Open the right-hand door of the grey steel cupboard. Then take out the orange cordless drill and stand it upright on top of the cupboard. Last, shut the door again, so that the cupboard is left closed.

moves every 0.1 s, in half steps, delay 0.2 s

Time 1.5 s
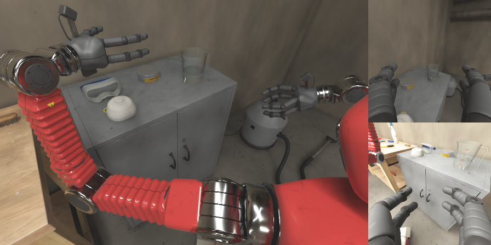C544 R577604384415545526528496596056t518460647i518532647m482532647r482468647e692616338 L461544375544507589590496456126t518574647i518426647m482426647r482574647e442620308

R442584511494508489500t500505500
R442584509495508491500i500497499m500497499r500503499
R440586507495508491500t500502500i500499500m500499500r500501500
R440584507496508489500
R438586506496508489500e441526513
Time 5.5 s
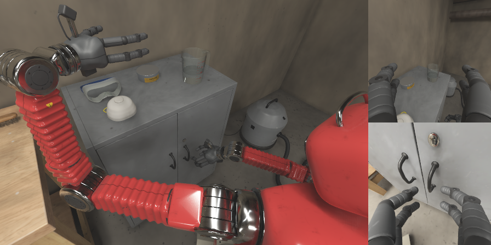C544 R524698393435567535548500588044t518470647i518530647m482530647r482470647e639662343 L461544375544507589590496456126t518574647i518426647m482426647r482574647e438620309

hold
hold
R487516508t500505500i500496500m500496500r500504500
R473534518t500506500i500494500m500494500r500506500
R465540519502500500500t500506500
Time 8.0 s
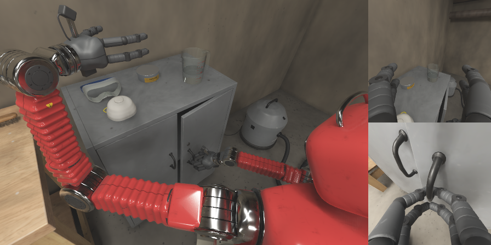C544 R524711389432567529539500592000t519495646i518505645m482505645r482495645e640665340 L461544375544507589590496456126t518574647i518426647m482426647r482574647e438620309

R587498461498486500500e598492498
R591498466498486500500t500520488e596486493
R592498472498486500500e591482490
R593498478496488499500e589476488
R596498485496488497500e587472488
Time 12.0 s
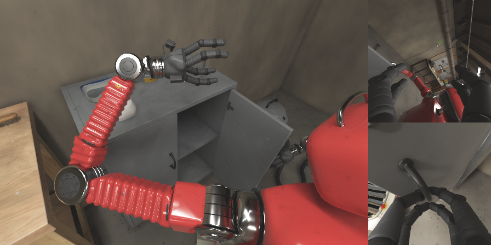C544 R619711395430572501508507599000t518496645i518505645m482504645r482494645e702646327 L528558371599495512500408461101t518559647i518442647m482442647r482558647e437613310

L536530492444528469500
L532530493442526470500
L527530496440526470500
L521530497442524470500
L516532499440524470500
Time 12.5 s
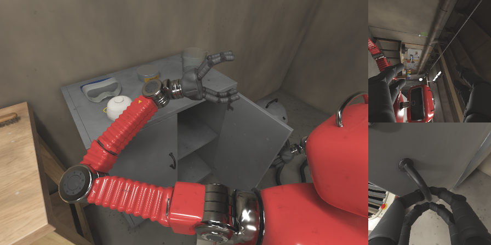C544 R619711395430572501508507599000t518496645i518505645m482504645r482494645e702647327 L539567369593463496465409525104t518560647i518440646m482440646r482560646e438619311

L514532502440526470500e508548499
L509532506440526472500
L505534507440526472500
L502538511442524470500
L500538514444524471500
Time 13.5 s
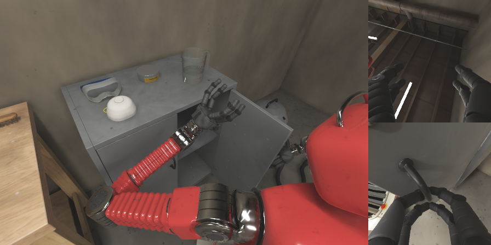C544 R619711395430572501508507599000t518496645i518505645m482504645r482494645e702647327 L541587376562425524471507595104t518560647i518440646m482440646r482560646e446648306

L485556532450522458500e543566472
L484560534455520454500e551570472
L484564538454518448500e561574471
L486566536458516445500e572572471
L488572537461514441500e582572471
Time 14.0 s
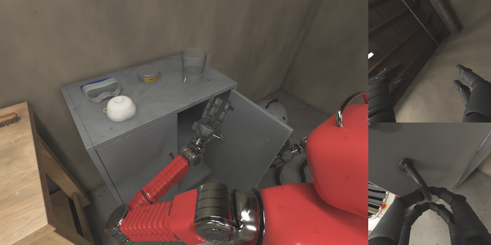C544 R619711395430572501508507599000t518496645i518505645m482504645r482494645e702647327 L536603386537422551505557582104t518560647i518440646m482440646r482560646e457666299

L491576533465510440500e587568474
L495582532467506438500e594564473
L499588530467504438500e602556470
L504592527468504436500e606548469
L507596521468502434500e604540468
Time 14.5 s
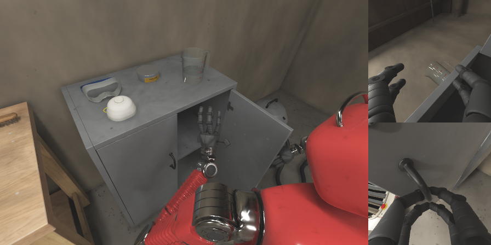C544 R619711395430572501508507599000t518496645i518505645m482504645r482494645e702647327 L533625397502433574550565557104t518560647i518440646m482440646r482560646e480685292

L507592519470500436500
L507592519469502438500
L505592521468504436500
L500582522469504438500
L498578524469504438500
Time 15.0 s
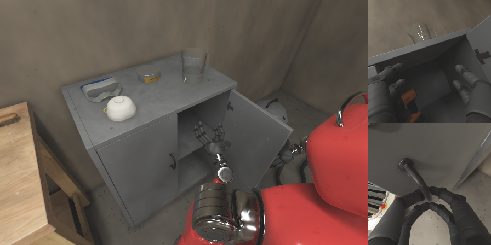C544 R619711395430572501508507599000t518496645i518505645m482504645r482494645e702647327 L534653404472467590584537539104t518560647i518440646m482440646r482560646e507695284

L496564522474504447500
L495546517480504458500
L499524508489502478500
L500506502495500493500
hold
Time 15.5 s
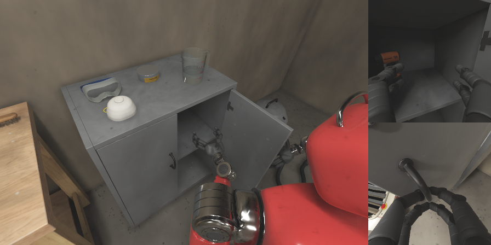C544 R619711395430572501508507599000t518496645i518505645m482504645r482494645e702647327 L533672410468504595595501532104t518560647i518440646m482440646r482560646e521696283

hold
L498496498
hold
L498496498
L498494498
L498494498
hold
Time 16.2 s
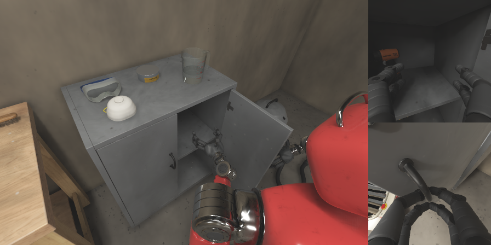C544 R619711395430572501508507599000t518496645i518505645m482504645r482494645e702647327 L533672410468505595595500532104t518560647i518440646m482440646r482560646e521696283

hold
hold
R500496500 L498502500e491502503
Re504504503 L498510500e487508504
R500494500e508510503 L500516498e489518504
Re512514504 L500522498e491524503
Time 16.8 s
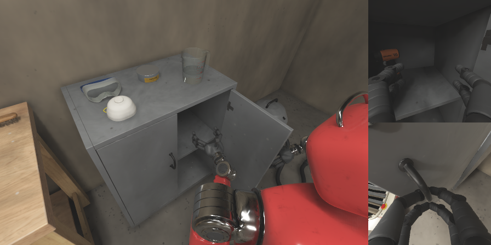C544 R619711395430572501508507599000t518496645i518505645m482504645r482494645e702647327 L532672410468505595595500532104t518560647i518440646m482440646r482560646e520696283

R498494500e513518506 L500528500e491530505
Rr500528483e515522506 L500532500500500500500e493536505
Re517526507 L500536498e493540503
Re517524507 L500534498e493538503
Re515524506 L498534498e493538503
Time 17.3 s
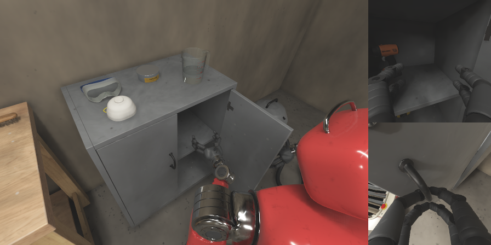C544 R619711395430572500508507599000t518496645i518505645m482504645r482494645e707652329 L533682410468506595595501532104t518560647i518440646m482440646r482560646e517705284

R500496500e513524506 L498532500e495536503
Re511522506 L500528500e497532504
R498498500e509520506 L500522498e495528503
Re507516505 L500516498e495522503
L500510500e495516503
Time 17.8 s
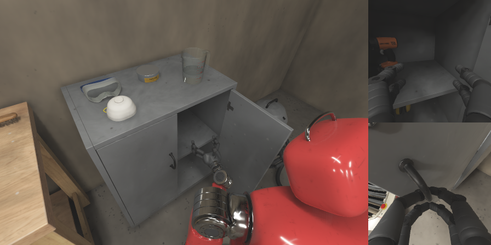C544 R619711395430572501508507599000t518496645i518505645m482504645r482494645e710657330 L533691410468506595595501532104t518560647i518440646m482440646r482560646e516713285

R500498500 Le495506503
hold
L498496498
hold
hold
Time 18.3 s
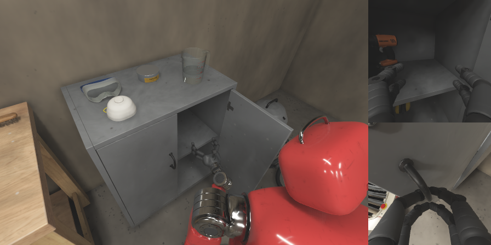C544 R619711395430572501508507599000t518496645i518505645m482504645r482494645e711660331 L533693410468505595595500532104t518560647i518440646m482440646r482560646e515717286

L494504511511492498500t500497500i500501500m500501500r500499500
L488508522519484497500
L483510532523480498500t500492500i500510501m500510501r500490501
L478510537527476498500t500499500i500502500m500502500r500498500
L475512541526474500500t500499500i500505501m500505501r500495501
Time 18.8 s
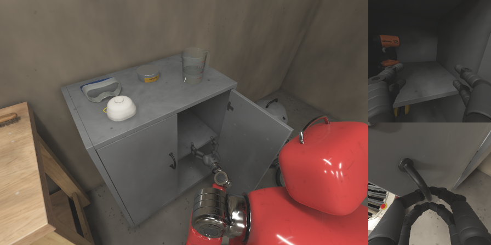C544 R619711395430572501508507599000t518496645i518505645m482504645r482494645e711660331 L531694412463499593593497537101t518558647i518441646m482440646r482560646e518717287

L471510544524472502500t500491500i500516500m500516500r500484500
L466508547520470501500t500501500i500499500m500499500r500501500
L461506551516468501500
L457502554508466499500
L451498553500464498500
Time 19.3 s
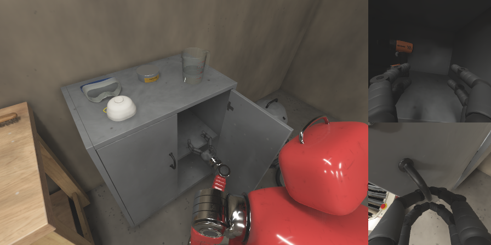C544 R619711395430572501508507599000t518496645i518505645m482504645r482494645e711660330 L523697424441479578580486558081t518550647i518453647m482453647r482547647e526718303

L450494549493464495500e533478586
L448492546487466490500
L451490541482470485500
L452486537481474483500
L450486532481476481500
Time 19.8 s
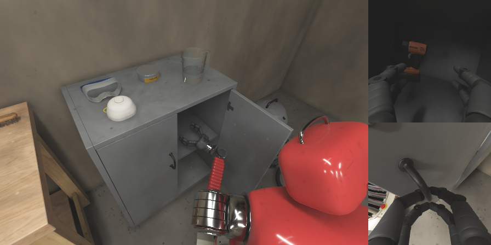C544 R619711395430572501508507599000t518496645i518505645m482504645r482494645e711660330 L508697438418481554556485581096t518556647i518444647m482444647r482556647e535713327

Rt500518490i500475485m500477486r500525485 L446486532481476477500
Rt500519489i500473484m500475484r500527484 L442486531484476475500
Rt500520488i500472482m500473483r500528482 L436486534486476475500
L424492532488478476500
L414498529492482476500e467450568
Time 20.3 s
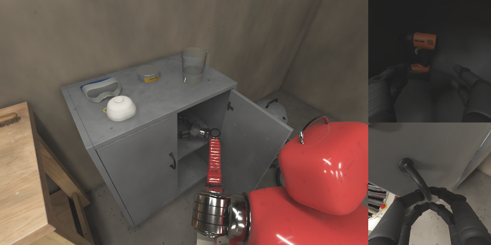C544 R619711395430572501508507599000t518496646i518505645m482504645r482494645e711660330 L493695447406506533532492594096t518556647i518444647m482444647r482556647e542702346

L424502522495488483500e460464546
L439504514
L466502507
L488500500500500498500
hold
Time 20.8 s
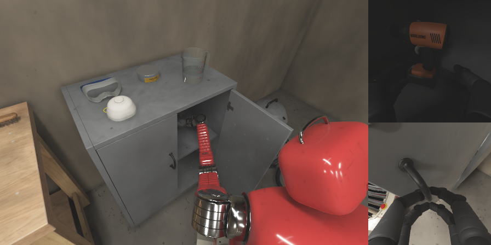C544 R619711395430572501508507599000t518496645i518505645m482504645r482494645e711660330 L473696454404524518517495598096t518556647i518444647m482444647r482556647e535690362

Rt500518490i500475485m500477486r500525485
Rt500515492i500479488m500480489r500521488
Rt500516491i500477487m500479488r500523487 L500496500
Rm500478487 L488498500t500496500i500502500m500503500r500497500
Rt500517490i500476486r500524486 L467504503t500494500i500504500m500504500r500496500
L451508504
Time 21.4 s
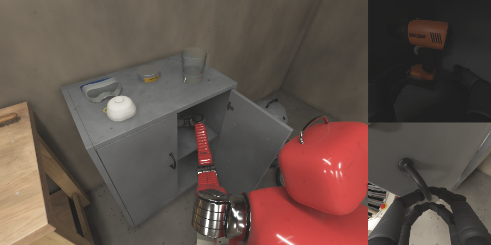C544 R619711395430572501508507599000t518495646i518505645m482504645r482494645e711660330 L472696454405525518517495598096t518556647i518444647m482444647r482556647e534690362

Rm500477486 L444510505i500504500m500504500r500496500
Rt500519489i500473484m500474484r500527484 L444510505i500504500m500504500r500496500
Ri500473483r500527483 L444510507t500499500i500504500m500504500r500496500
Rt500520488i500472482m500473483r500528482 L448510508t500498500i500504500m500504500r500496500
L459508505t500497500i500504500m500504500r500496500
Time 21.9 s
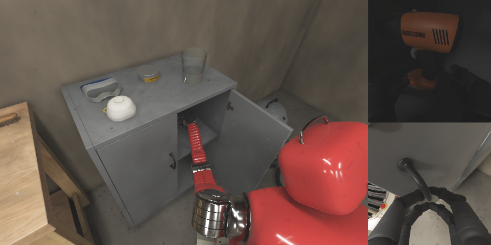C544 R619711395430572501508507599000t519495646i518505645m482504645r482494645e711660330 L459699455405524518517495598085t518550647i518449647m482449647r482551647e527689364

Rr500528483 L475504504t500497500i500504500m500504500r500496500
Lt500497500i500504500m500505500r500495500
L498496500t500497500i500505500m500505500r500495500
L500496498t500497500i500505500m500505500r500495500
Lt500497500i500505500m500505500r500495500
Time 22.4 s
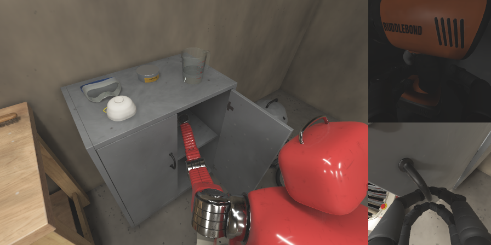C544 R619711395430572501508507599000t519496646i518505645m482504645r482494645e711660330 L450702457405524518517495598076t518547647i518455647m482455647r482545647e521686366

Lt500496500i500500499m500505500r500495500
Lt500496500i500499500m500505500r500495500
Lt500495500m500505500r500495500
Lt500495500m500505500r500495500
Lt500495500m500505500r500495500
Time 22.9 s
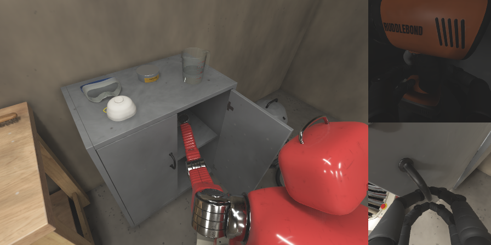C544 R619711395430572501508507599000t519496646i518505645m482504645r482494645e711660330 L450702457405525518517495598068t518542647i518457646m482462647r482538647e521686366

Lt500495500m500505500r500495500
Lt500495500m500505500r500495500
Lt500495500m500506500r500494500
Lt500494500m500506500r500494500
Lt500494500m500506500r500494500
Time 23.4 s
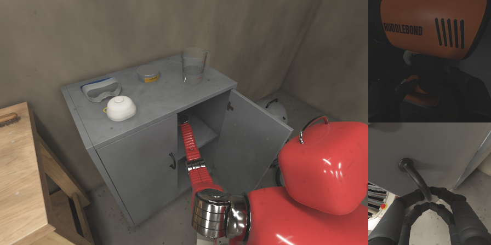C544 R619711395430572501508507599000t519496646i518505645m482504645r482494645e711660330 L450701457405524518517495598062t518534647i518457647m482469647r482531647e521686366

Lt500494500m500501500r500499500
Lt500499500m500503499r500498499
Lt500488497i500519498m500520494r500481494
Lt500476491i500537491m500537485r500464485
Lt500467485i500548483m500547475r500454476
L502488498i500545484
